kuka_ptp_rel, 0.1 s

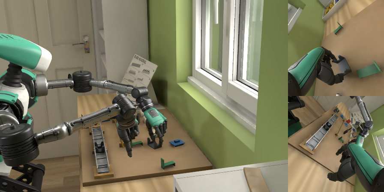R joints 126 75 -100 100 126 -73 -70, 521 -280 140, 16 0 -99, 1 100 0, 44, tips 15 6 125, 15 87 125, 6 44 74, -10 40 66, -21 39 60. L joints 106 16 -92 63 99 -50 -28, 681 -37 47, 14 5 -99, -36 93 -1, 33, tips 15 -12 124, 15 -78 125, 6 -44 68, -10 -40 60, -21 -40 54. Torso joints 118. Base. Camera 377 -1413 686, 17 94 -30, 98 -19 -4

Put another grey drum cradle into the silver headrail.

R: GRIP(44.1)
L: PTP_REL {A1 0.66, A2 0.04, A3 0.55, A4 -0.05, A5 0.20, A6 -0.94, A7 0.06}
L: GRIP(18.4)
